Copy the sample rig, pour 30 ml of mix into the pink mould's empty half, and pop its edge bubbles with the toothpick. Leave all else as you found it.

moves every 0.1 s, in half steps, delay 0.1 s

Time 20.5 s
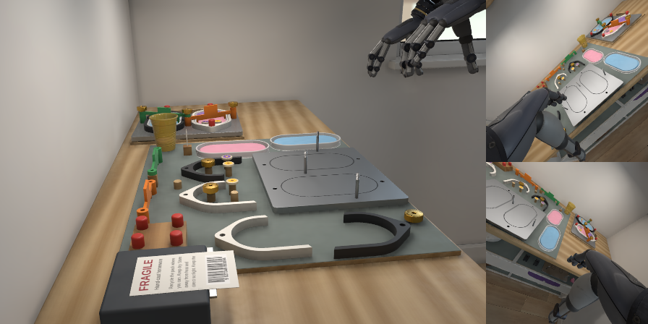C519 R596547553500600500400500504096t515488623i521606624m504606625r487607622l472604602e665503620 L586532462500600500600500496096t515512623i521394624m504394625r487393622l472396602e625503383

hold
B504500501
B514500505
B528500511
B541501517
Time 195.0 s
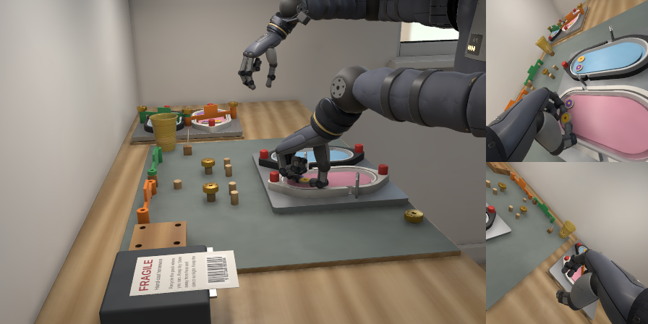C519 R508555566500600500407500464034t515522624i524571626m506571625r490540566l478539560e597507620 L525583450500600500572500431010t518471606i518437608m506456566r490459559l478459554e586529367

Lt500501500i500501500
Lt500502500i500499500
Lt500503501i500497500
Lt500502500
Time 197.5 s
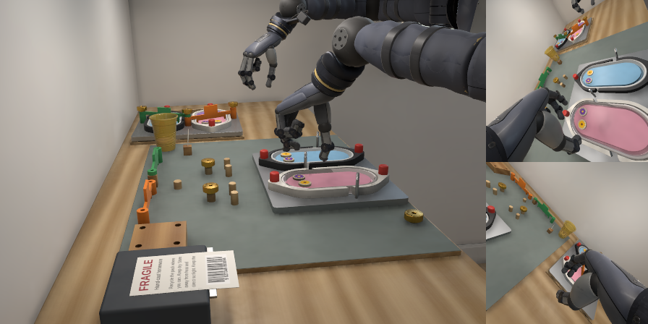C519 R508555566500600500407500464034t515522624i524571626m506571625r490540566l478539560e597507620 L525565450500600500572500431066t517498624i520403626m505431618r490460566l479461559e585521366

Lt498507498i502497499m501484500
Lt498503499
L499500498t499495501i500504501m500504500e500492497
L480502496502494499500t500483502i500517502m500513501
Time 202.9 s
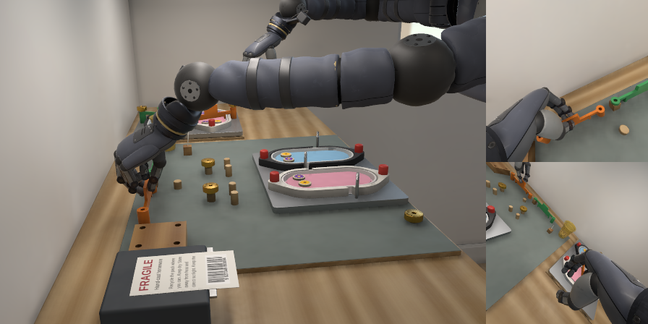C519 R508555566500600500407500464034t515522624i524571626m506571625r490540566l478539560e597507620 L453575440497596529599500511000t515462624i523447625m506447626r490459558l479460553e557524409

L508420501
L528438505500496500500
L550464509500492500500r500498499e525488431
L576484514500490500500e536496419
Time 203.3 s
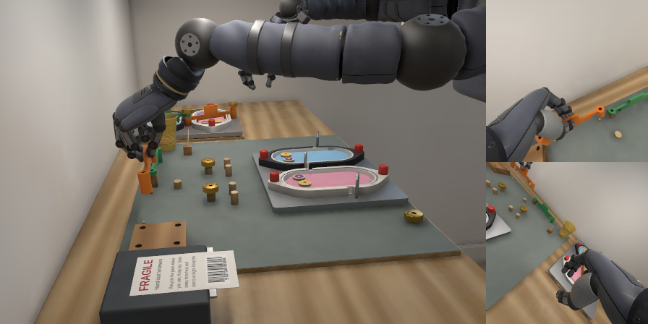C519 R508555566500600500407500464034t515522624i524571626m506571625r490540566l478539560e597507620 L458559441496596529599500513000t515461624i523446625m506447625r490458556l478459551e560518398

L594494517502488499500e540500421
L604500519500486497500
L605500520499484498500
L606502522500484500500
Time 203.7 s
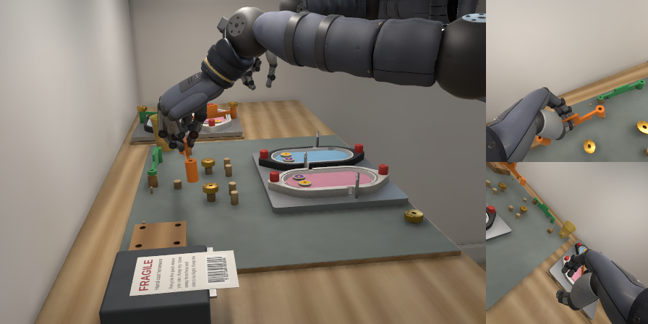C519 R508555566500600500407500464034t515522624i524571626m506571625r490540566l478539560e597507620 L475557444493596529598500522000t515461624i523446625m506447625r490457556l478459551e566518386

L606502522502486499500
L606500522500486497500e523502472
L603500522500486497500e519500479
L603500522500486497500e514502485
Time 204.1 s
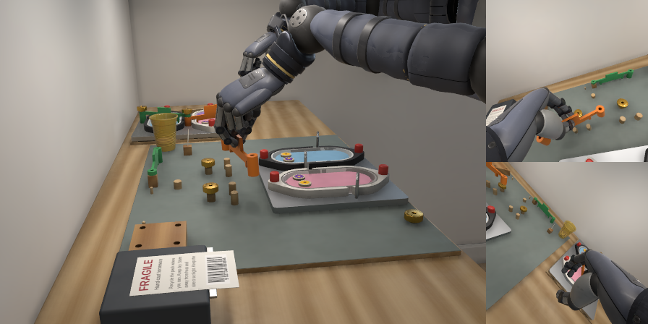C519 R508555566500600500407500464034t515522624i524571626m506571625r490540566l478539560e597507620 L497557448490596528594501533000t515461624i523446625m506447625r490457556l478459551e573520377

L606502522500486497500e511504488
L606502522499486498500e505508496
L602502520499486498500e498510504
L589500521502488499500e494510511
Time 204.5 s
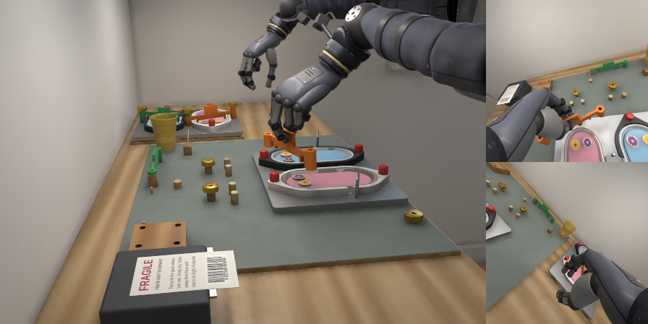C519 R508555566500600500407500464034t515522624i524571626m506571625r490540566l478539560e597507620 L520558452487596526590501543000t515461624i523446625m506447625r490457556l478459551e576521374

L573502517500490497500e489506515
L550508512500492497500
L531514508
L514512504
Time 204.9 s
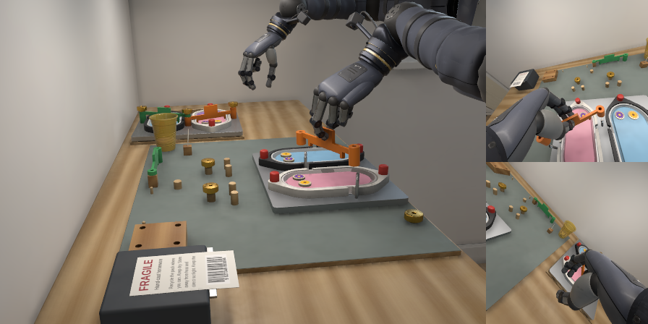C519 R508555566500600500407500464034t515522624i524571626m506571625r490540566l478539560e597507620 L536558455485595526586500551000t515461624i523446625m506447625r490457556l478459551e574523376

L504504502499500498500t501482493
L500500500
hold
hold
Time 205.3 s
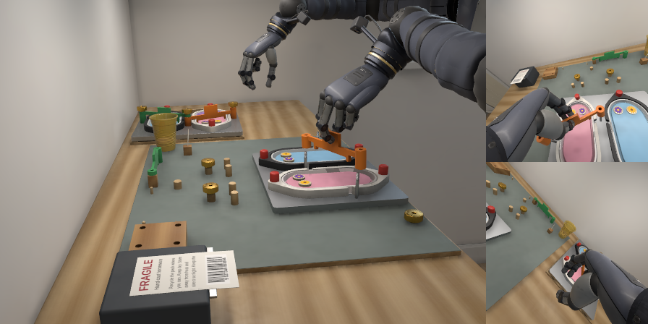C519 R508555566500600500407500464034t515522624i524571626m506571625r490540566l478539560e597507620 L538560456485596525586500551000t515462624i523446625m506447625r490457556l478459551e574524377

hold
L500500500498500501500
L500502500498502504500
L501504502497502505500
L503504500497502505500
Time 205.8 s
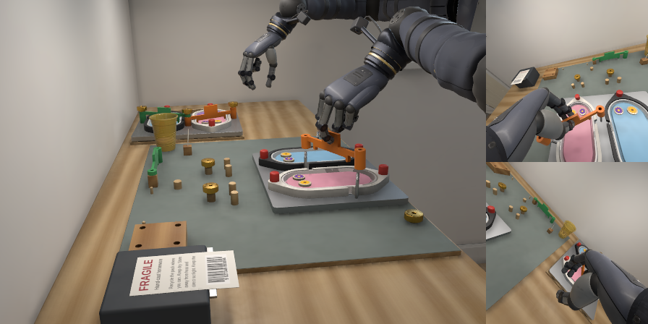C519 R508555566500600500407500464034t515522624i524571626m506571625r490540566l478539560e597507620 L537560456484596525586501550000t515462624i523446625m506447625r490457556l478459551e574524377

L503504500497502505500
L502504499497502505500
L500504500
L500504500498500501500
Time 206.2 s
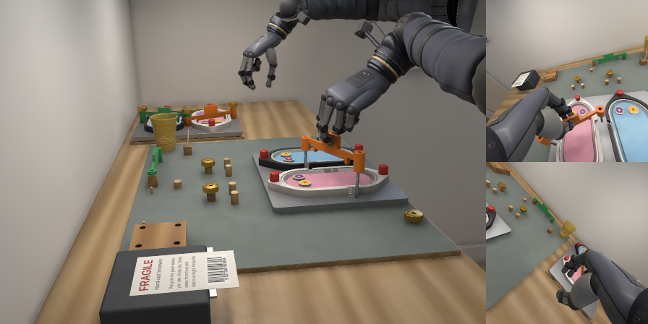C519 R508555566500600500407500464034t515522624i524571626m506571625r490540566l478539560e597507620 L538561456481595523587506549000t515462624i523446625m506447625r490457556l478459551e574524377

L500506500
L500506500
L500506500
L500506500
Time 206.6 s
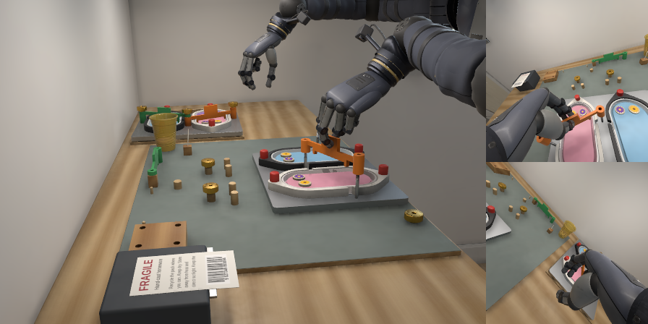C519 R508555566500600500407500464034t515522624i524571626m506571625r490540566l478539560e597507620 L537562456480596522587507549000t515462624i523446625m506447625r490457556l478459551e574525378

L500506500t500482493i499508496m499512493
hold
hold
hold
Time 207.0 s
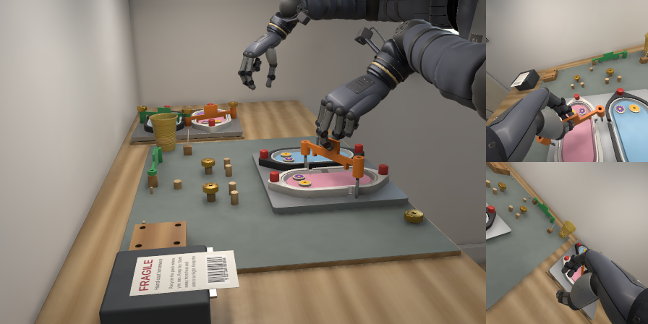C519 R508555566500600500407500464034t515522624i524571626m506571625r490540566l478539560e597507620 L537563456480596522587507549000t515462624i524446625m505447625r490457556l478459551e574526378

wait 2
L502502499
L500506497
L500510497
L502510499
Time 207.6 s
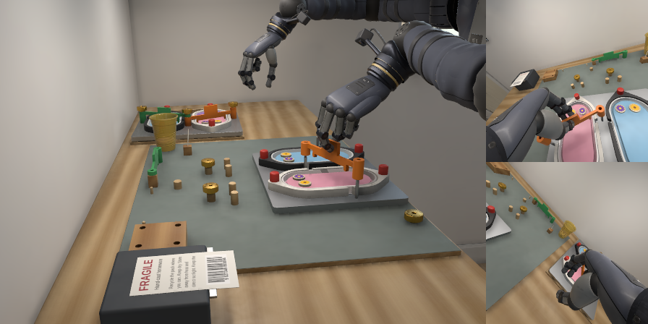C519 R508555566500600500407500464034t515522624i524571626m506571625r490540566l478539560e597507620 L537564456480595522587507549000t515462624i524446625m505447625r490457556l478459551e575526377

L500508500
L498506501
L500508503
L501508502
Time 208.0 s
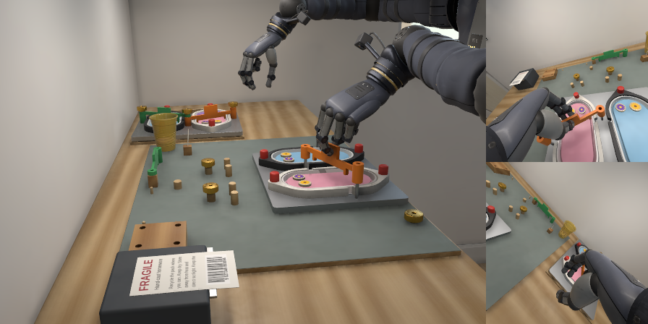C519 R508555566500600500407500464034t515522624i524571626m506571625r490540566l478539560e597507620 L537566456480595522587507549000t515462624i524446625m505447625r490457556l478459551e575527377

L500510500
L499510498
L502510499
L502510499
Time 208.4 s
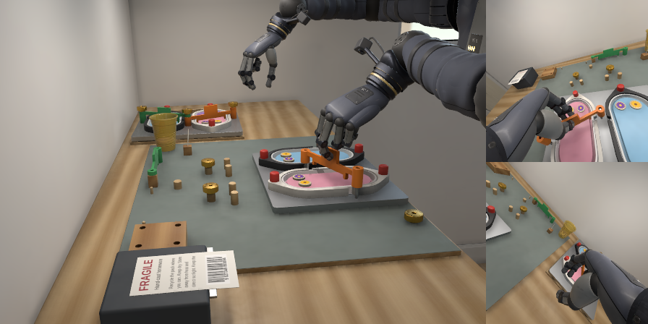C519 R508555566500600500407500464034t515522624i524571626m506571625r490540566l478539560e597507620 L537568456480596522587507549000t515462624i524446625m505447625r490457556l478459551e575528377

L500512500
L500512500
L500510500
L500510500e500500500
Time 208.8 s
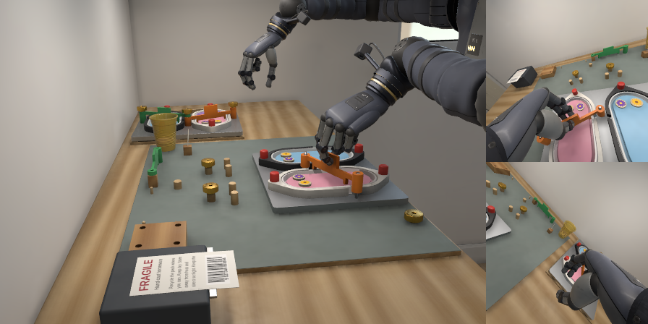C519 R508555566500600500407500464034t515522624i524571626m506571625r490540566l478539560e597507620 L537570456480596522587507549000t515462624i524446625m505447625r490457556l478459551e576530377

L500510500e500500500
L500510500e502502496
L502512499e503504497
L500512500
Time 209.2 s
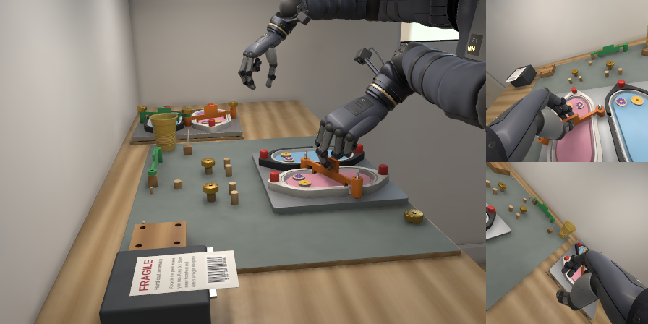C519 R508555566500600500407500464034t515522624i524571626m506571625r490540566l478539560e597507620 L537573456480595522587507549000t515462624i524446625m505447625r490457556l478459551e576530377

L500508500
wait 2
Lt500487495i498506498m500509495
L500500500t500495498i499502499m500503498
Lt500501500i500499500m500499500
Lt500502500i501498500m500498500
Lt500503500i501497500m500497500
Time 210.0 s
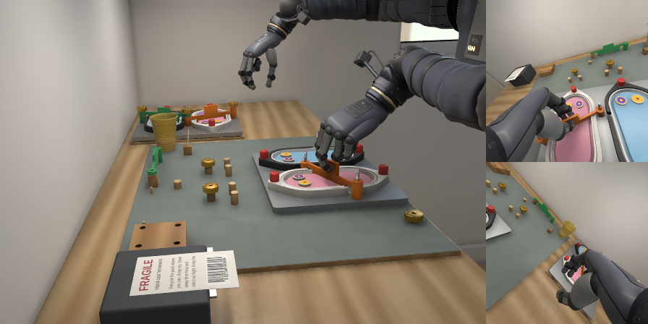C519 R508555566500600500407500464034t515522624i524571626m506571625r490540566l478539560e597507620 L537574456480595522587507549002t515463624i524445625m505446625r490457556l478459551e576531377

Lt500504500i500496500m500496500
Lt500506500i500494500m500492500r500502504l500500503
Lt500504500i500495500m501493500l500501503
Li500496500r500502507l501502506
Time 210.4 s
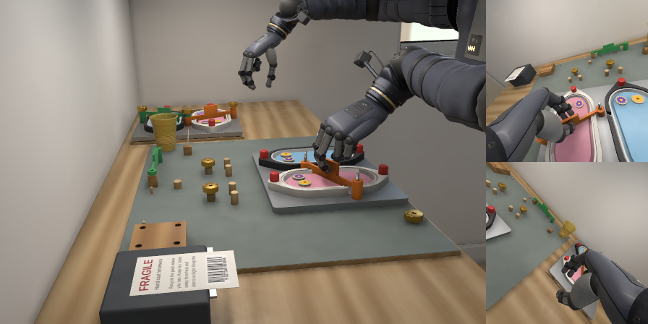C519 R508555566500600500407500464034t515522624i524571626m506571625r490540566l478539560e597507620 L537574456480596522587507549012t514467624i524441625m505441625r490457556l478459551e576531377

Lr500501504l500501503
R505502485498494501500 L500484497r500500504
R514508461494484505500 L500460494r500500502l500500502
R522514434489472509500 L497454479498510504500r500500502
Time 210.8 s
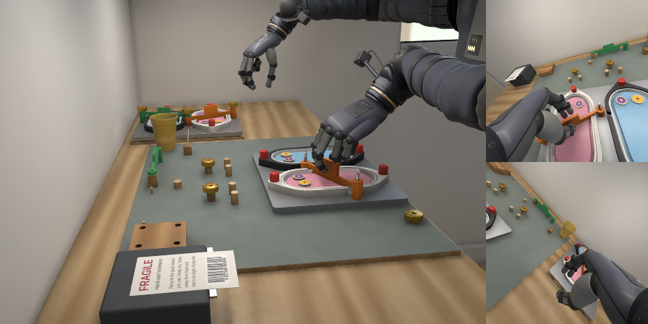C519 R508555565500600500407499462034t515522624i524571626m506571625r490540566l478539560e597507620 L537573456480596522587507549018t515469624i524437625m506437625r490459563l478460556e576530377

R529518411488462510500 L496464456497526508500r500500502
R533518397486458512500 L491476428495540512500l501500501e596452406
R535518393485456513500 L488482407492548515500r500501501l501500501
R534518396485456513500 L489484396493554517500
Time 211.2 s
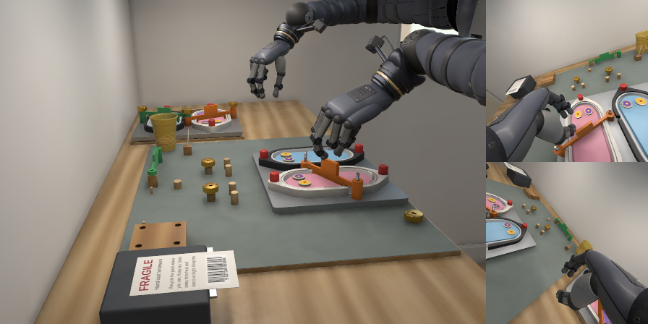C519 R513558547493599490420489441034t515522624i524571626m506571625r490540566l478539560e595509619 L536565447479595523593513534018t515470624i524437625m506437625r490459565l478460558e587523365

R534520399485456513500 L489486396492558518500l500501501
R529518409485462513500 L490486406493552517500
R524516424488468510500e467512483 L492488420493542514500
R519514436489472509500e467512481 L491490428495538512500
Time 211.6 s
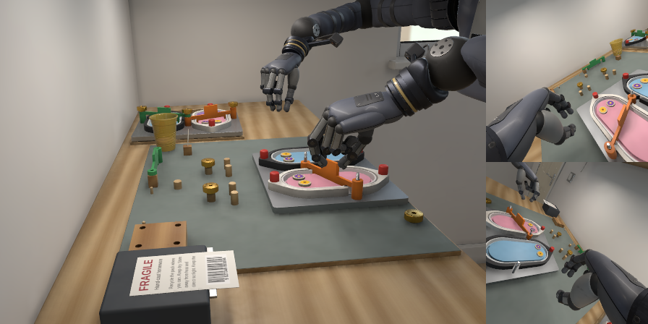C519 R520562524489597477444475421034t515522624i524571626m506571625r490540566l478539560e588513616 L534562426477594526597525494018t515470624i524437625m506437625r490460566l479461559e618513349

R517512443491476508500e469510482 L490490437496534511500
R515510453493480504500e473514484 L493492446496528511500
R511506461493482504500 L495492451497526508500
R510506465494484505500 L495492454495526507500
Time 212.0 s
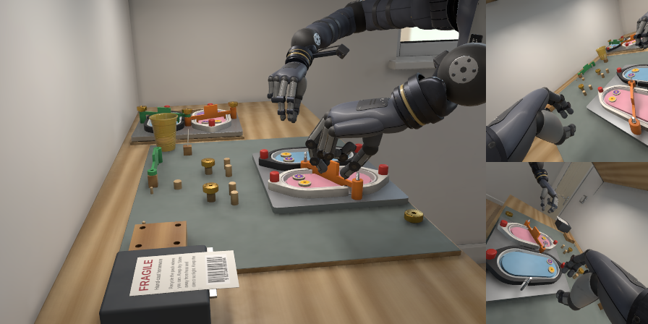C519 R524565512488594469461467414034t515522624i524571626m506571625r490540566l478539560e582515612 L532560412476593528590532470018t514470624i524437625m506437625r490460566l479461559e631509347

R511508467494484505500 L493494456495526507500
R508512472495488504500 L494494450495528510500
R506518479497492503500 L494492444495530510500
R507520483498494501500 L493490443496532511500
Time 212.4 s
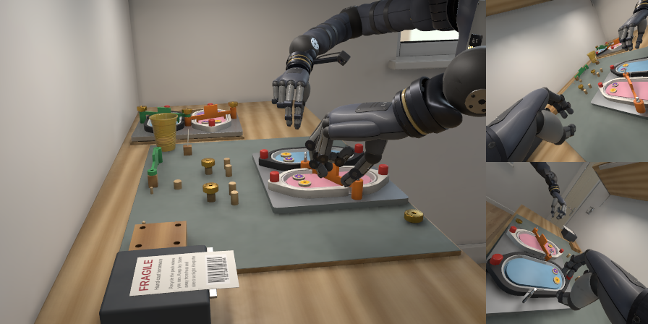C519 R526567504489593464472462412034t515522624i524571626m506571625r490540566l478539560e578519610 L530558402476593530580536452018t514470624i524437625m506437625r490460566l479461559e633509347

R505518488 L492490438495536512500
L490488430493540514500
L492488433495538512500
L495492454497526508500
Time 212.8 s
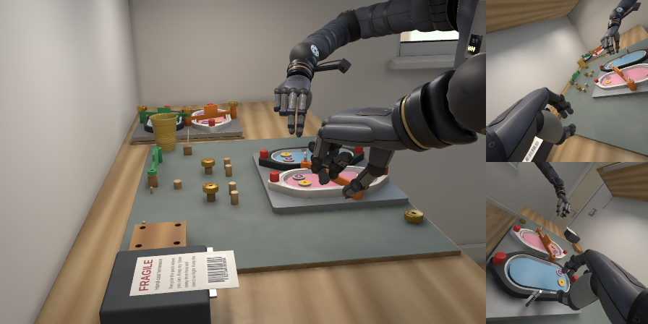C519 R527570502490592463475461411034t515522624i524571626m506571625r490540566l478539560e576521608 L529556388476592532562540432018t514470624i524437625m506437625r490460566l479461559e630510347

L497496479498514504500e482496500
hold
hold
hold
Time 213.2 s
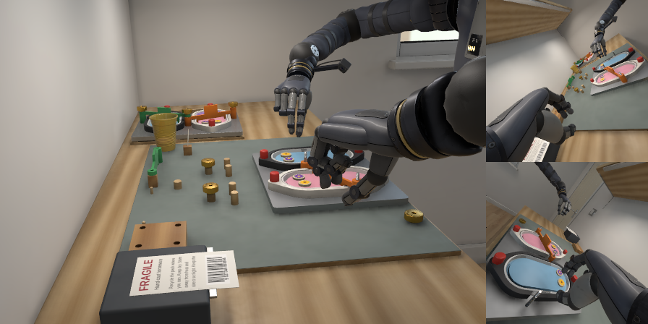C519 R527570502489592463475461411034t515522624i524571626m506571625r490540566l478539560e576521608 L528554381477591534551542425018t514470624i524437625m506437625r490460566l479461559e626510348

hold
R500520500
R500538503
R500540503 L500500500
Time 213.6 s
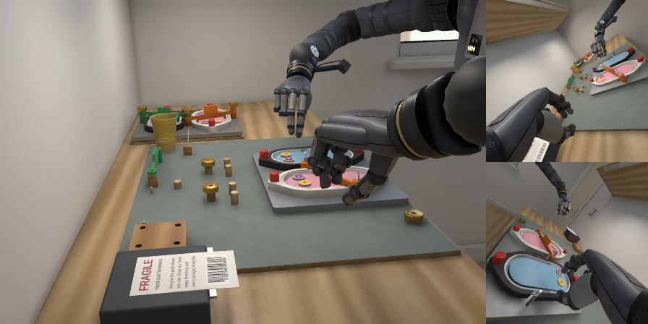C519 R527571502489592463475461411034t515522624i524571626m506571625r490540566l478539560e576522608 L528555381477591534551541425018t514470624i524437625m506437625r490460566l479461559e626510348

R498534501
R500524500
R500512497
R500504494
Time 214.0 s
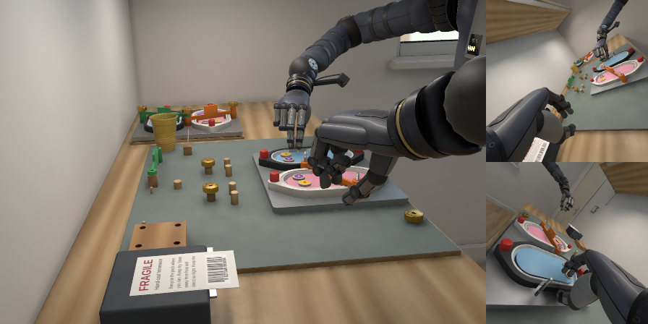C519 R527579502490592463475461411034t515522624i524571626m506571625r490540566l478539560e576525607 L528555381477591534551541425018t514470624i524437625m506437625r490460566l479461559e626510348

R502502493500498500500
R502502493
R500502494
R501500502
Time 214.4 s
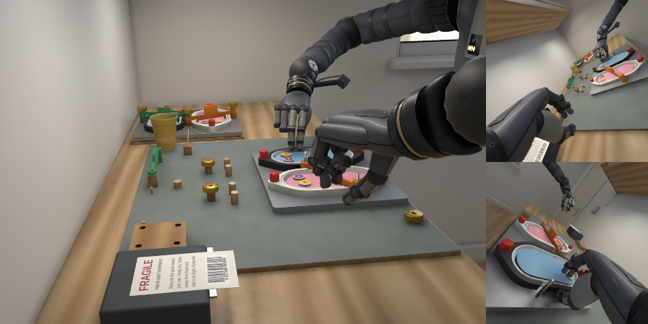C519 R527579501490592463476461411034t515522624i524571626m506571625r490540566l478539560e576526606 L528555381477591534551541425018t514470624i524437625m506437625r490460566l479461559e626510348

R499496508t501500500
R499482508
R500466503e501478507
R502458499
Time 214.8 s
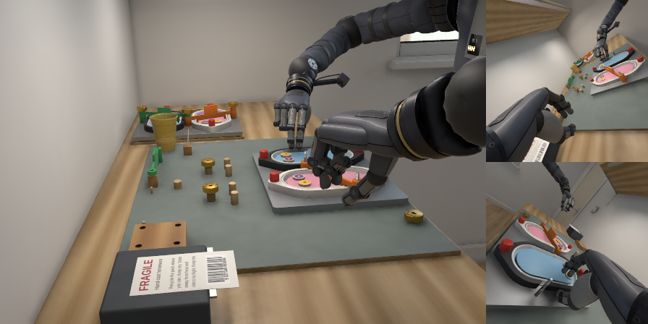C519 R527578502490592463476461411034t515522624i524571626m506571625r490540566l478539560e576525607 L528555381477591534551541425018t514470624i524437625m506437625r490460566l479461559e626510348

R500460497
R500474500
R500490500
hold
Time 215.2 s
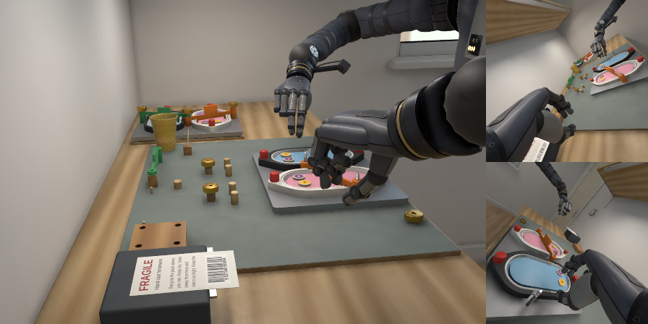C519 R527570502490592463476461411034t515522624i524571626m506571625r490540566l478539560e576521608 L528555381477591534551541425018t514470624i524437625m506437625r490460566l479461559e626510348

hold
hold
R500520500
R498538501
R498542501
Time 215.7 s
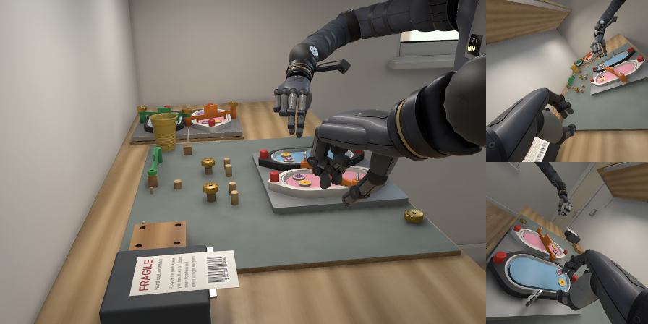C519 R527572502490592463476461411034t515522624i524571626m506571625r490540566l478539560e576522608 L528555381477591534551541425018t514470624i524437625m506437625r490460566l479461559e626510348

R500534500
R502522499
R502510496
R500504494
